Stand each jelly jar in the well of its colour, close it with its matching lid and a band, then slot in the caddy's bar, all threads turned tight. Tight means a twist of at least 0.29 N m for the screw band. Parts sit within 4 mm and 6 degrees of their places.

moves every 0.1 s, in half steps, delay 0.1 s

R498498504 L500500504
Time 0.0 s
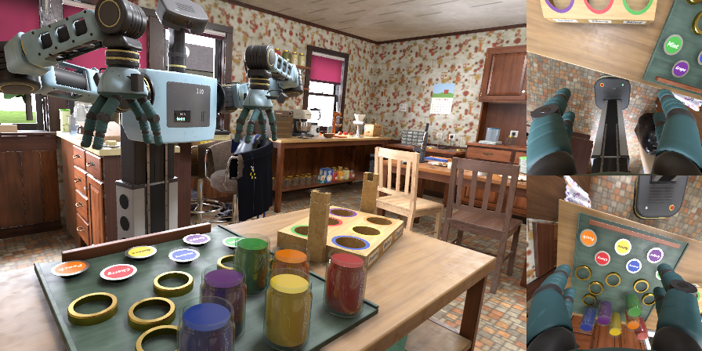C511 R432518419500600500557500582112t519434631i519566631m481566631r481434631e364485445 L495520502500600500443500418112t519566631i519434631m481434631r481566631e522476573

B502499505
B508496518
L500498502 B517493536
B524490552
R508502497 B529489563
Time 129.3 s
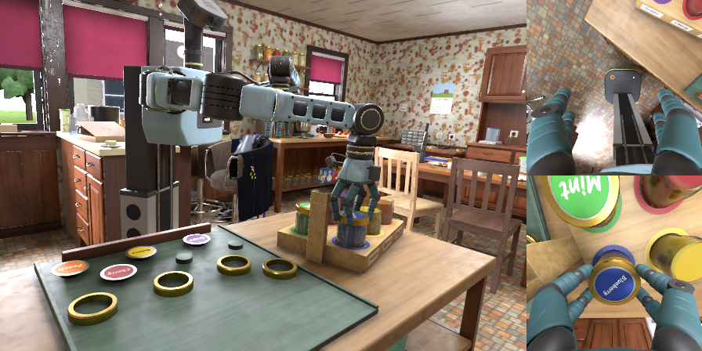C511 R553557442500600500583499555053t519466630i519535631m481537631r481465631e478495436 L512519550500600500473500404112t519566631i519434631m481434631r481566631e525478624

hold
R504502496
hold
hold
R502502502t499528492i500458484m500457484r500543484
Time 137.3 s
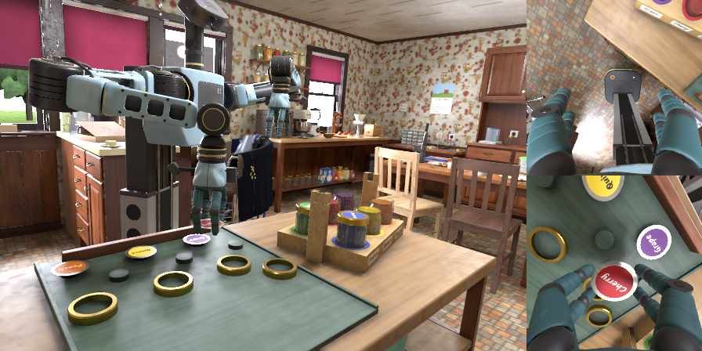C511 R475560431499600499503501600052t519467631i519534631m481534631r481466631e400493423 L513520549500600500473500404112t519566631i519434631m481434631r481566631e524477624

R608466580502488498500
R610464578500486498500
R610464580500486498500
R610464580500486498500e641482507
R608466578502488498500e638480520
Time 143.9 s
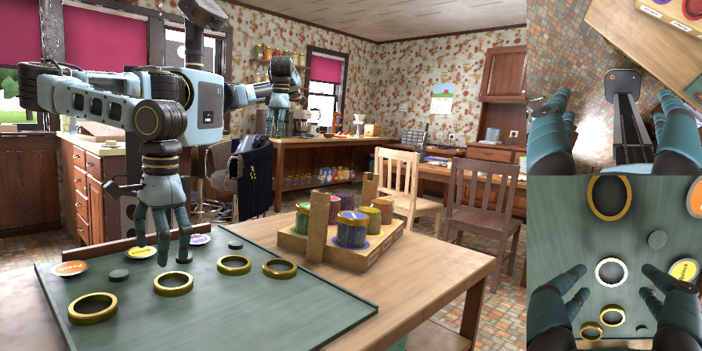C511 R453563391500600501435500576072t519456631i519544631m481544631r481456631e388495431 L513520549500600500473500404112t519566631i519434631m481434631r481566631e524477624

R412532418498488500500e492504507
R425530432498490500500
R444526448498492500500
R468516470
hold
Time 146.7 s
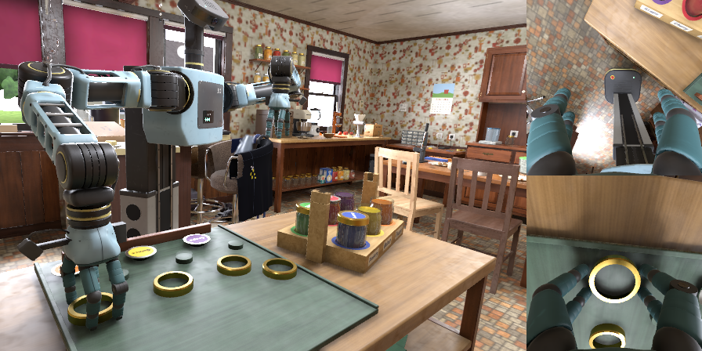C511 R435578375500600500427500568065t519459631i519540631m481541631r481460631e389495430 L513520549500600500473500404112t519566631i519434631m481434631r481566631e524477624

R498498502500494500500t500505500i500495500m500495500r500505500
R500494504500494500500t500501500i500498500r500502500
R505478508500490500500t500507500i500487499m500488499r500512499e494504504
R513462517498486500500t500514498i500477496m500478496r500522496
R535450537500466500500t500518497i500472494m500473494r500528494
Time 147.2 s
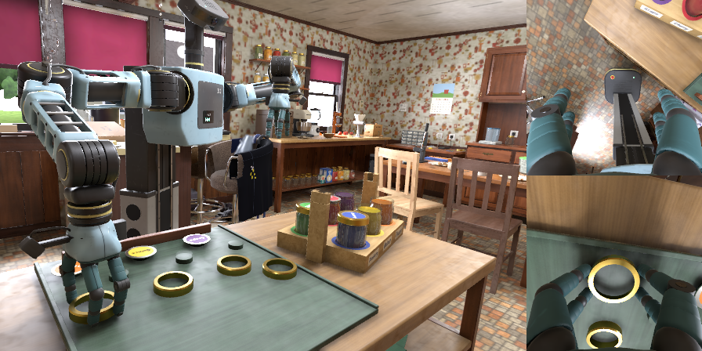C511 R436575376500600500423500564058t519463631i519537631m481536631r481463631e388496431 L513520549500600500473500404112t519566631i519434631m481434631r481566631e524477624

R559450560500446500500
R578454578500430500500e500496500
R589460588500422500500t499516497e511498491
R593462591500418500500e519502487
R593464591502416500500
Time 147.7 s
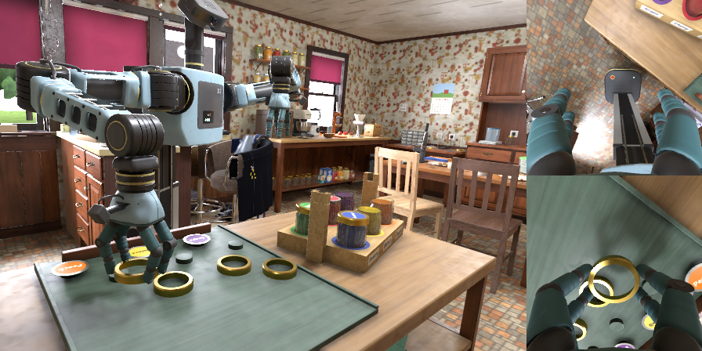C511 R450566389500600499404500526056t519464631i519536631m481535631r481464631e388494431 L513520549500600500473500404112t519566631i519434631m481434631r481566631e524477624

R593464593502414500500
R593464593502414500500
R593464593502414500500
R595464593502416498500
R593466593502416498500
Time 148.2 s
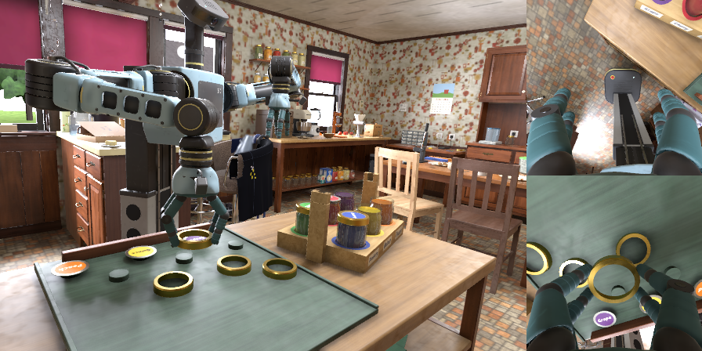C511 R473558410499600499409499458056t519464631i519536631m481535631r481464631e398493424 L513520549500600500473500404112t519566631i519434631m481434631r481566631e524477624

R593466593502416498500
R593464591502416500500
R593464591502416500500
R593464593500416500500
R593464593500418498500
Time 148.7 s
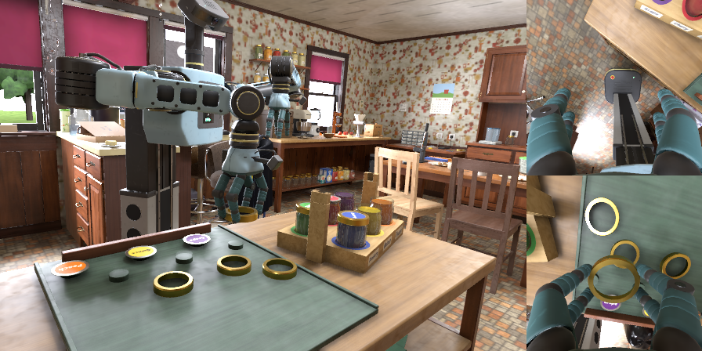C511 R494551429499600500452499412056t519464631i519536631m481535631r481464631e418492417 L513520549500600500473500404112t519566631i519434631m481434631r481566631e524477624

R593464593502418498500e616486493 Le500502500
R593464591502418498500e621482503
R593470591502416500500e623480513
R593478593500414500500e624482523
R593490595500414498500
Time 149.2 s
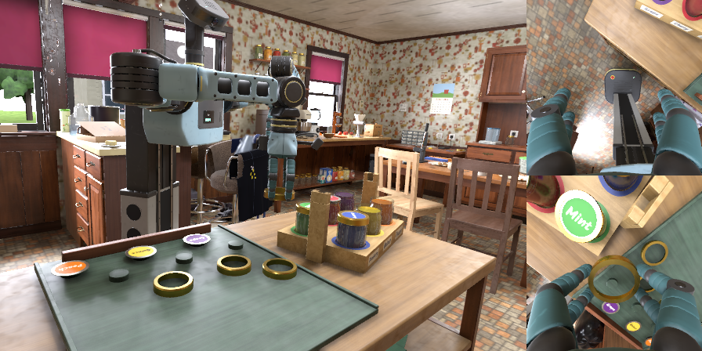C511 R514544449499600500513500401056t519464631i519536631m481535631r481464631e445489418 L513520549500600500473500404112t519566631i519434631m481434631r481566631e524477624

R595500595500414498500
R595506595502414498500
R595510593502414498500
R593512591502416498500
R589514588502420498500
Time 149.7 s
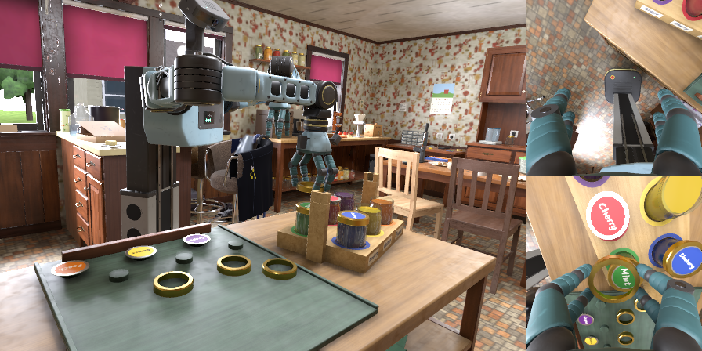C511 R533545467499600500566500424056t519464631i519536631m481535631r481464631e465488427 L513520550500600500473500404112t519566631i519434631m481434631r481566631e524477624

R574518573502434498500
R554520556500450498500
R530518530500470498500
hold
hold
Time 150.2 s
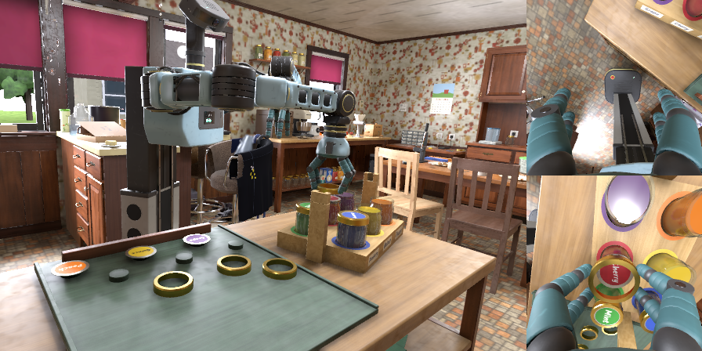C511 R547549480499600500591501458056t519464631i519536631m481535631r481464631e482490440 L513520550500600500473500404112t519566631i519434631m481434631r481566631e524477624

R498500498
hold
R498498500500502498500
hold
R496500500499500492500
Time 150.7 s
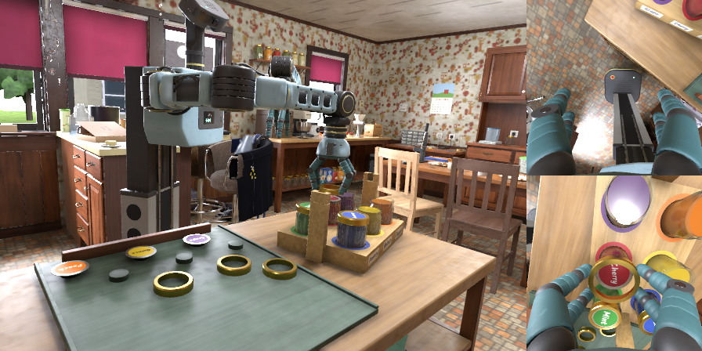C511 R547549480500600500590500457056t519464631i519536631m481535631r481464631e481490440 L513520550500600500473500404112t519566631i519434631m481434631r481566631e524477624

R490506501499500482500
R488510499500500478500
R488514501501500482500
R492514501501500490500
R496514500
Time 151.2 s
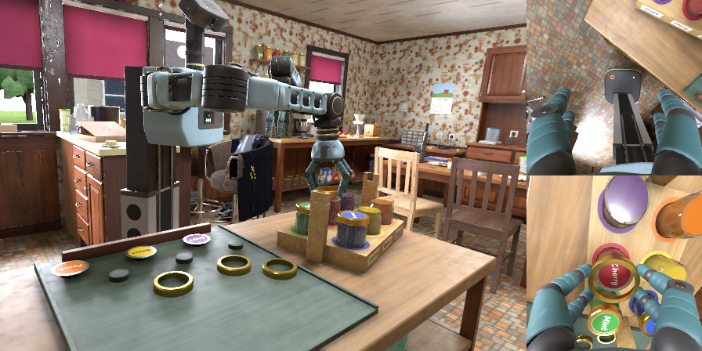C511 R546551480512599500590489457056t519464631i519536631m481535631r481464631e477491435 L513520550500600500473500404112t519566631i519434631m481434631r481566631e524477624

R502510500
R508504499
R510502501500500504500
R508502501501500510500
R504506502499500516500
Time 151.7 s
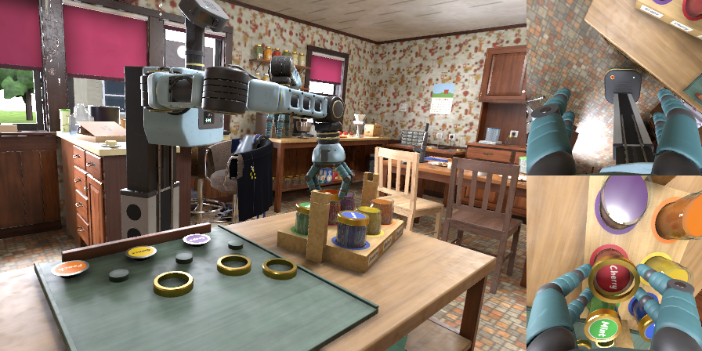C511 R547553480510600500590491457056t519464631i519536631m481535631r481464631e478492437 L513520550500600500473500404112t519566631i519434631m481434631r481566631e524477624

R500508500499500518500
R498510500501500516500
R496510500501500508500
R494508500
R494504500
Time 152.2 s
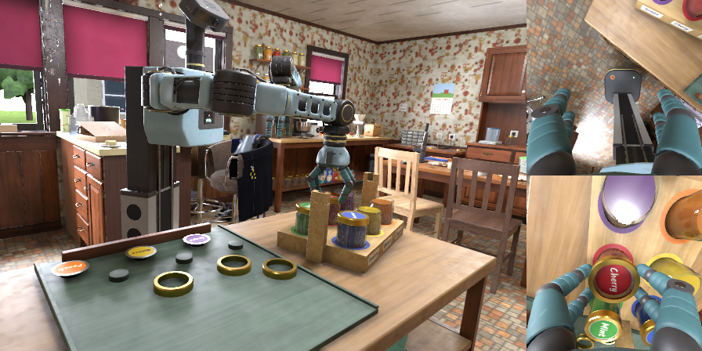C511 R547555480500600500590500457055t519464631i519536631m481535631r481464631e481493440 L513520550500600500473500404112t519566631i519434631m481434631r481566631e524477624

hold
hold
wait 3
R496500498
hold
hold
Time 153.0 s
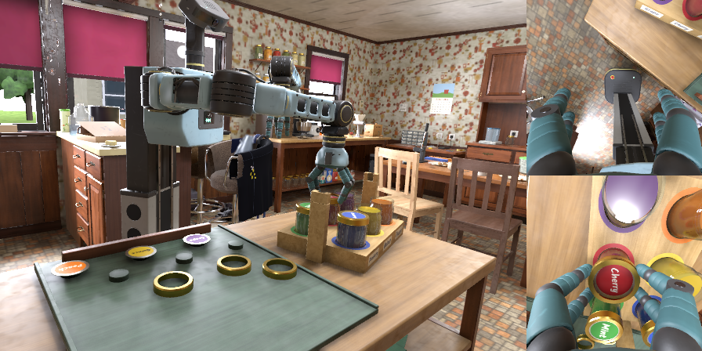C511 R547555480501600500590499457055t519465631i519536631m481535631r481464631e481493439 L513520550500600500473500404112t519566631i519434631m481434631r481566631e524477624

hold
R496502500500522502500
R496504500500546502500e504494504
R496506500500580502500
R496506500500604500500
R498506500500620500500
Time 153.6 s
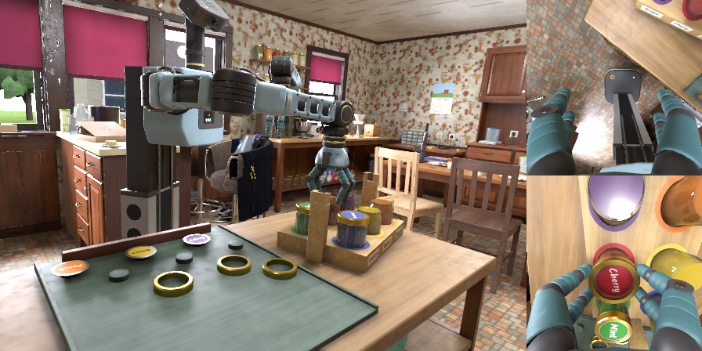C511 R547555480500600500574500432055t519465631i519536631m481535631r481464631e481492440 L513520550500600500473500404112t519566631i519434631m481434631r481566631e524477624

R498504500500626500500
R498504500502628500500
R498506500502628500500
R498506500500628500500
R498506500500628500500
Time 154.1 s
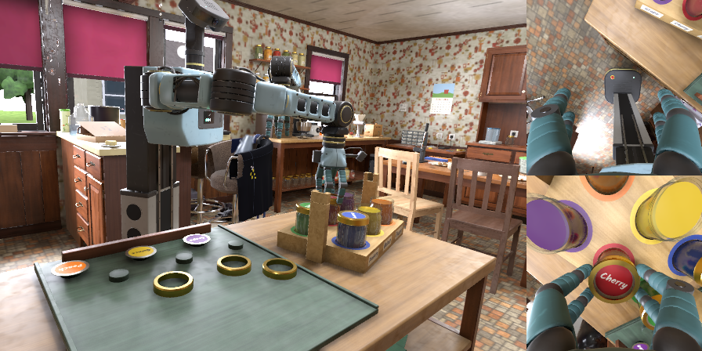C511 R547556479500600500490500401055t519465631i519536631m481535631r481464631e481492440 L513520550500600500473500404112t519566631i519434631m481434631r481566631e524477624

R498506502500628500500
R498506500500628500500
R498506500500628500500
R498504500500628500500e502496502
R498506500500628500500
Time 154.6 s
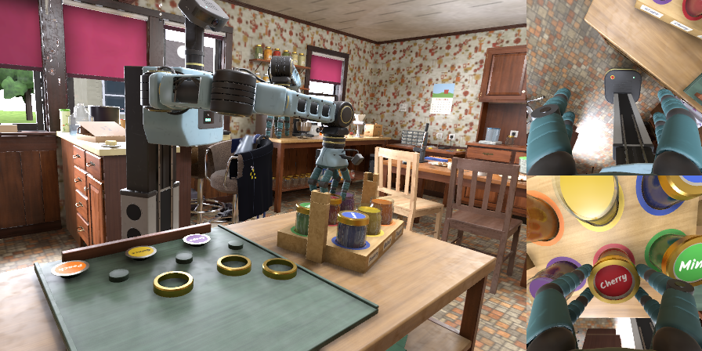C511 R546556480500600500413500450055t519465631i519536631m481535631r481464631e482492440 L513520550500600500473500404112t519566631i519434631m481434631r481566631e524477624

R498506500500628500500
R498506500500628498500
R498506500500628498500
R498504500500628500500
R500504500500628500500
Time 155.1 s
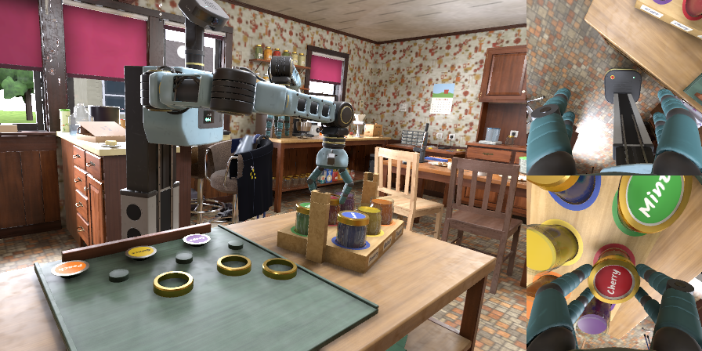C511 R546556480500600500409500541055t519465631i519536631m481535631r481464631e481492440 L513520550500600500473500404112t519566631i519434631m481434631r481566631e524477624

R500506500500628500500
R498506500500628500500
R498506500500628500500e500498500
R498506500500628500500
R498504500498630500500
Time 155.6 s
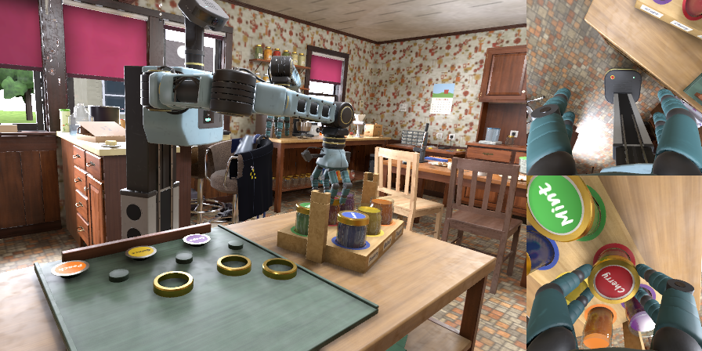C511 R546556480500600500480500598055t519465631i519536631m481535631r481464631e481492440 L513520550500600500473500404112t519566631i519434631m481434631r481566631e524477624

R498504500498626500500
R498506500500608500500
R498504498500584500500
R498504498500550500500t499515498i501475494m501475494r501525495
hold
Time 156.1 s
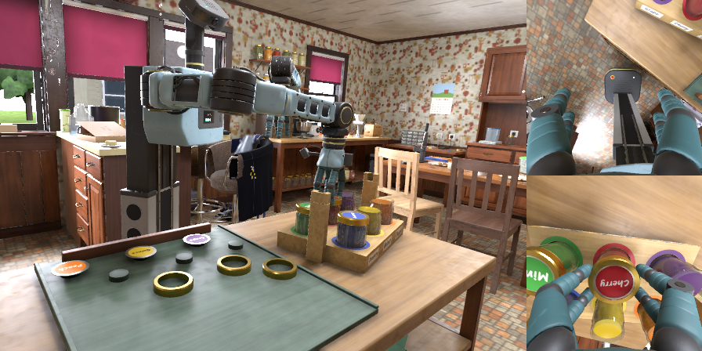C511 R546556480500600500556500583055t519465631i519536631m481535631r481464631e481492440 L513520550500600500473500404112t519566631i519434631m481434631r481566631e524477624

Ri501475494m501474494r501525495
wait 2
R498502500t500508499i501487498m501487498r501513498
R498498500t500499500i500499500m500500499r500499500
R498498500500492500500t500498500i500502500m500502500r500498500
R498498500500480500500t500496500i500504500m500504500r500496500
R498498500500454500500t500491500i500509500m500509500r500491500
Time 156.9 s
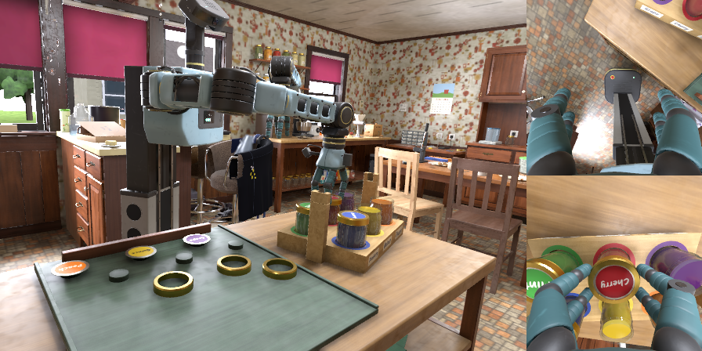C511 R547556480500600500559500581059t519462631i519538631m481537631r481461631e481492440 L513520550500600500473500404112t519566631i519434631m481434631r481566631e524477624

R498498500498428500500t499490500i500509500m500510500
R498498500500400500500t499494500i500506500m500506500r500495500
R498498500500380500500t499499500i500502500
R498498500500370500500
R498498500500366500500
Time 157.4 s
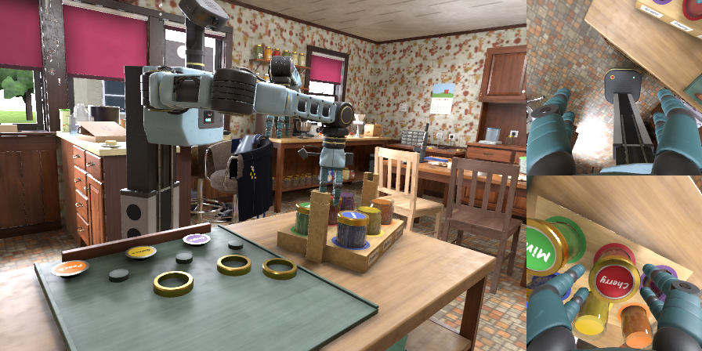C511 R547556479500600500508500600076t519454631i519546631m481546631r481454631e481492440 L513520550500600500473500404112t519566631i519434631m481434631r481566631e524477624

R498500500500366500500e504496502
R498500500500364500500
R498500500500364498500
R498498502500364498500
R498498500500366500500
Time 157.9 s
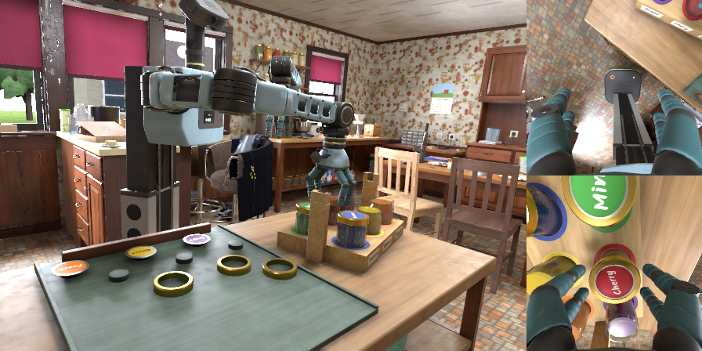C511 R547556479500600500415500552075t518454631i519546631m481546631r481454631e481492440 L513520550500600500473500404112t519566631i519434631m481434631r481566631e524477624

R498498500500366500500
R498500500500364500500
R498500500500364500500
R496500500500364500500
R496498500500370500500
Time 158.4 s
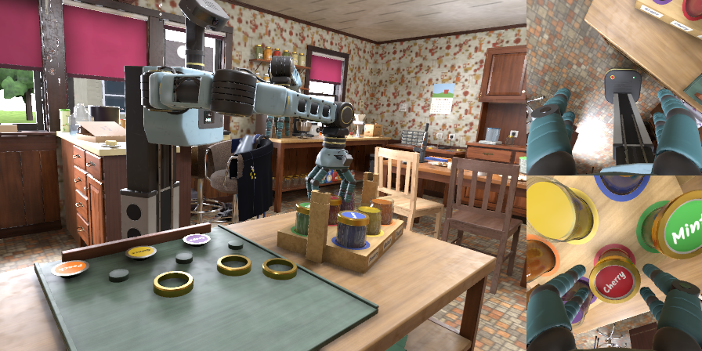C511 R547556479500600500407500465075t518454631i519546631m481546631r481454631e481492440 L513520550500600500473500404112t519566631i519434631m481434631r481566631e524477624

R498498500500388500500
R498498500500412500500
R498500500500446500500
hold
hold
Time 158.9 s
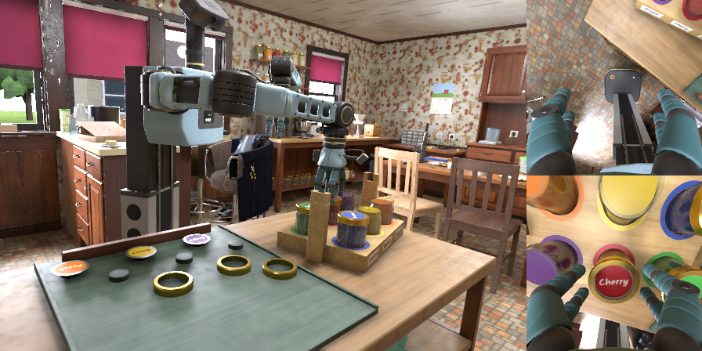C511 R547556479500600500458500409075t518454631i519546631m481546631r481454631e481493440 L513520550500600500473500404112t519566631i519434631m481434631r481566631e524477624

hold
hold
Rt500513500i500488500m500488500r500512500
R498498502502504498500
Rt500512500i500488500m500488500r500512500
R498498500500506500500t500501500i500493500m500499500
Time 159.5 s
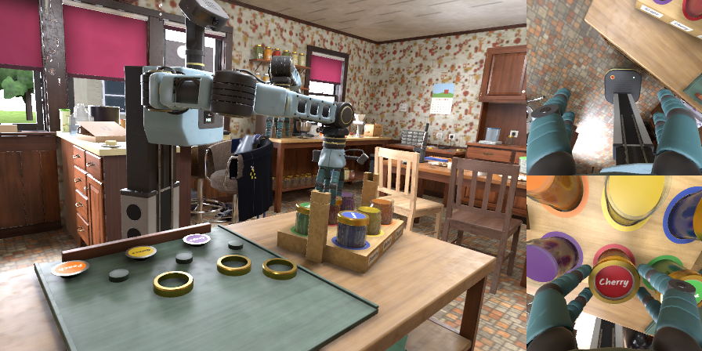C511 R547556480500600500459501409058t518463631i519537631m481539631r481463631e481493440 L513520550500600500473500404112t519566631i519434631m481434631r481566631e524477624

R498504500500506500500t500513498i500481497m500478497r500519497
R498510500500506500500t500527493i500461488m500459487r500538488
R496514500500514500500t500537487i500449476m500446475r500551476
R498518500500530500500t500535487
R498520500500556500500m500448476
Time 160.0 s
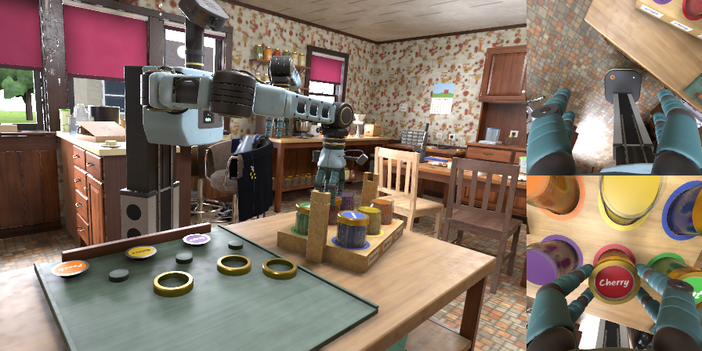C511 R547556480500600500454500411053t519466630i519535631m481536631r481465631e481493440 L513520550500600500473500404112t519566631i519434631m481434631r481566631e524477624

R498520500500584500500t499533488
R498522500500604500500m500449476
R498522500500616500500
R498524500500620500500
R498524500500620500500
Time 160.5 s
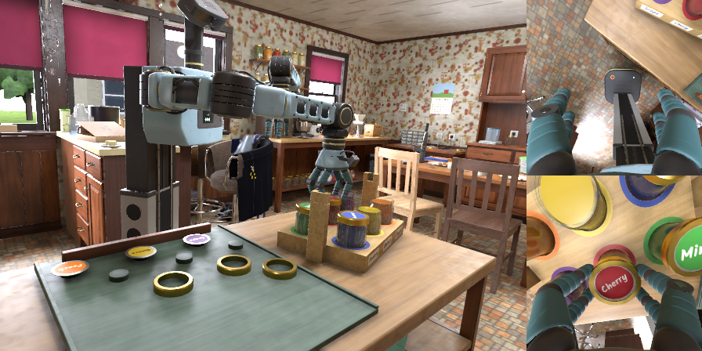C511 R547557480500600499406500467052t519467630i519535631m481536631r481466631e482494440 L513520550500600500473500404112t519566631i519434631m481434631r481566631e524477624

R498524500500620500500
R498524500500620500500
R498524500500620500500
R498524502500620500500
R498524502500620500500
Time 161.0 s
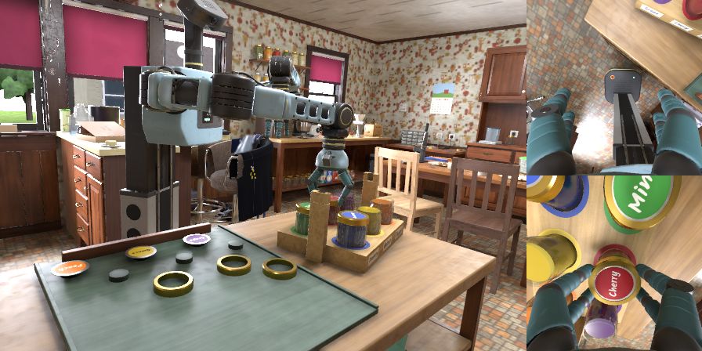C511 R547557479500600500415500552052t519467630i519535631m481536631r481466631e482495440 L513520550500600500473500404112t519566631i519434631m481434631r481566631e524477624

R498524502500620500500
R498522502500610500500
R500522502500596500500
R500524502500582500500
R500524502498574500500
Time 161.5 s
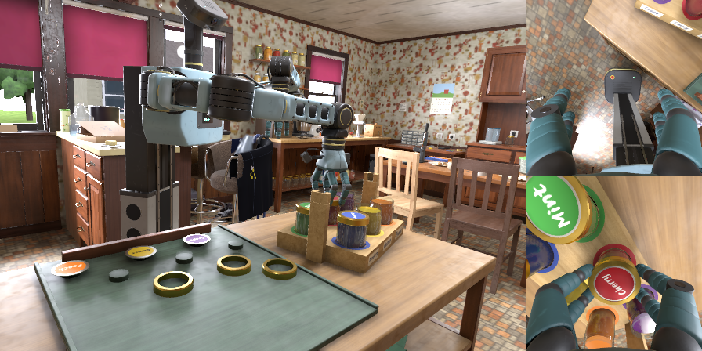C511 R546557479500600500470500596052t519466630i519535631m481536631r481466631e481496440 L513520550500600500473500404112t519566631i519434631m481434631r481566631e524477624

R500524502498572502500
R500524500500570502500
R500524500500570502500
R500524500500570500500
R500524500498572500500
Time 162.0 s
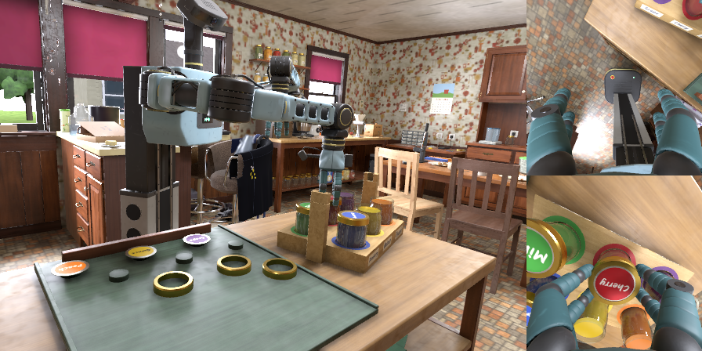C511 R546557480500600500522500597052t519466630i519535631m481536631r481465631e481496440 L512519550500600500473500404112t519566631i519434631m481434631r481566631e524477624

R500524500500572502500
R500524500500558502500
R500524500500536502500
hold
hold
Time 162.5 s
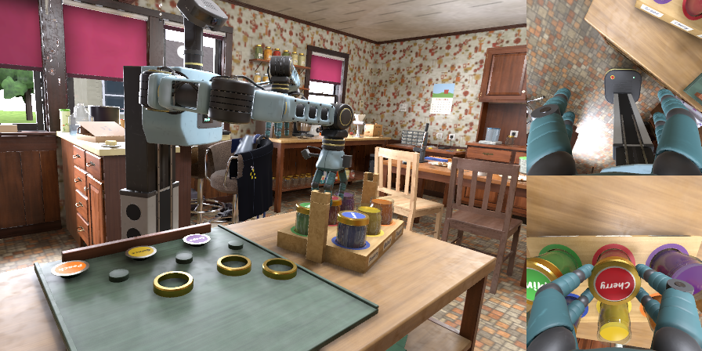C511 R546557480500600500559500581052t519466630i519535631m481536631r481465631e482497440 L512519550500600500473500404112t519566631i519434631m481434631r481566631e524477624

R502502498500500500500
hold
hold
hold
hold
